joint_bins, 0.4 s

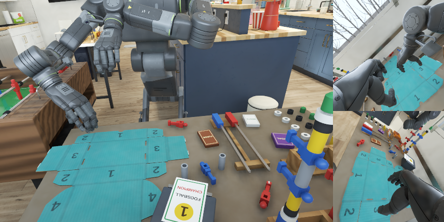R joints 51 27 -41 72 74 -77 -49, 546 -149 121, -1 -2 -100, 28 96 -2, 80, tips 15 0 125, 21 95 126, 4 95 125, -12 95 122, -27 93 108. L joints 73 6 -76 105 28 -104 82, 457 -70 255, 15 0 -99, -99 0 -15, 31, tips 16 -15 109, 16 -78 109, 6 -44 74, -10 -40 66, -21 -39 60. Torso joints 330. Base. Camera 1056 201 450, -87 -12 -48, -11 99 -5

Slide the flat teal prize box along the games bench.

144 84 117 46 129 142 70 211 128 124 128 128 128 128 128 128 128 128 128 128 128 128 128 106 140 91 154 87 130 158 60 127 124 128 128 133 126 128 128 127 128 127 127 128 128 126 128 128 128 128
